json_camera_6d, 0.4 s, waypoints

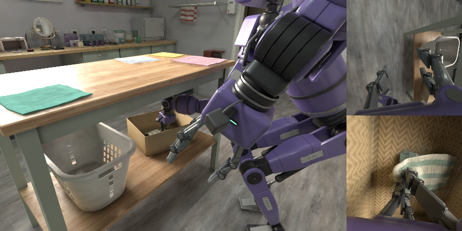R -53 125 1442, -8 85 52, -51 -48 71, 0. L 49 90 403, -41 71 57, -77 -60 20, 74. Camera 1063, 1 -91 -41
{"right": {"position": [-0.053, 0.125, 1.442], "rotation": [-0.856, 0.209, -0.473, -0.511, -0.485, 0.710], "gripper": 0.000}, "left": {"position": [0.049, 0.090, 0.403], "rotation": [-0.486, 0.359, -0.797, -0.772, -0.605, 0.198], "gripper": 0.074}}

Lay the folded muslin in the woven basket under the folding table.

{"right": {"position": [-0.045, 0.141, 1.437], "rotation": [-0.856, 0.209, -0.473, -0.513, -0.453, 0.729], "gripper": 0.000}, "left": {"position": [0.049, 0.090, 0.403], "rotation": [-0.486, 0.359, -0.797, -0.771, -0.605, 0.198], "gripper": 0.074}}
